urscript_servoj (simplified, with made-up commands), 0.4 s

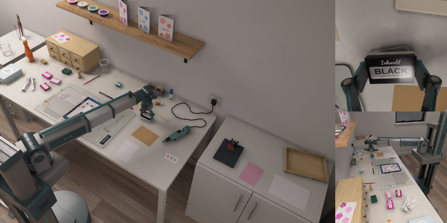R joints 19 90 148 150 0 -90 -19, 766 -249 789, 0 0 -100, 0 -100 0, 75. Torso joints 528. Base. Camera -398 -1046 2303, 61 33 -72, 53 -85 6
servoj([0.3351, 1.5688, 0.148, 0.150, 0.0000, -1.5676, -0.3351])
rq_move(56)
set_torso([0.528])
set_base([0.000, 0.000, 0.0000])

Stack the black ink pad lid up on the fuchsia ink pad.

servoj([0.2768, 1.6613, 0.141, 0.142, -0.0002, -1.6604, -0.2769])
rq_move(81)
